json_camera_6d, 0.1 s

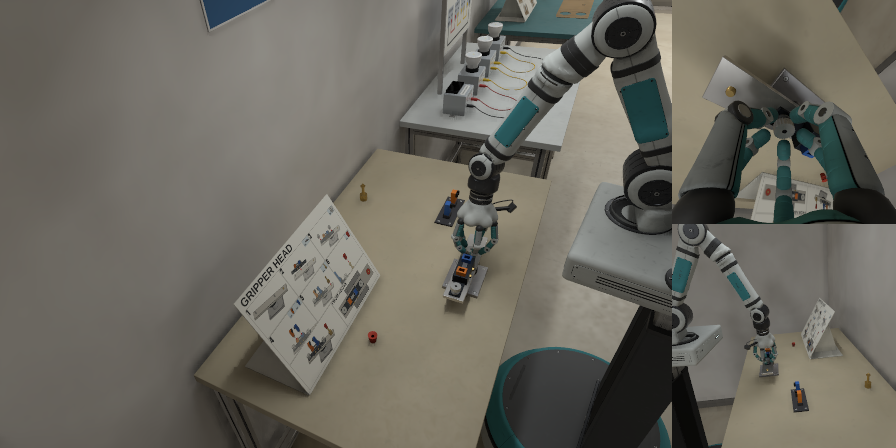R 382 66 1290, 0 87 50, -68 37 -64, 34, tips 0 -25 147, 24 -8 146, 14 20 147, -15 20 146, -25 -8 147. Base. Camera 1004, -9 -76 -64
{"arm": {"position": [0.382, 0.066, 1.290], "rotation": [0.734, 0.342, -0.587, -0.679, 0.367, -0.635], "gripper": 0.034, "thumb": [0.000, -0.025, 0.147], "index": [0.024, -0.008, 0.146], "middle": [0.014, 0.020, 0.147], "ring": [-0.015, 0.020, 0.146], "little": [-0.025, -0.008, 0.147]}, "base": [0.000, 0.000, 0.000]}

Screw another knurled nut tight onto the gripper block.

{"arm": {"position": [0.382, 0.067, 1.291], "rotation": [0.732, 0.342, -0.589, -0.681, 0.367, -0.633], "gripper": 0.030, "thumb": [0.000, -0.021, 0.147], "index": [0.022, -0.007, 0.146], "middle": [0.013, 0.017, 0.147], "ring": [-0.013, 0.018, 0.146], "little": [-0.022, -0.007, 0.147]}, "base": [0.000, 0.000, 0.000]}
